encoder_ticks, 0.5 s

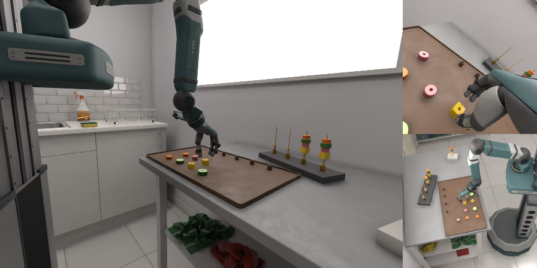R joints -15 59 125 -41 6, 478 130 57, -1 6 -100, 98 18 0, 37, tips 15 21 124, 24 72 125, 6 73 125. Torso joints 845. Base. Camera 185 -549 257, 37 92 -16, 93 -37 2
1880,2721,3470,1580,2115,37,15,21,124,24,72,125,6,73,125,845,0,0,2048

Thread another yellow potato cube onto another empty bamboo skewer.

1877,2787,3427,1556,2116,21,15,30,124,24,65,125,6,64,125,845,0,0,2048
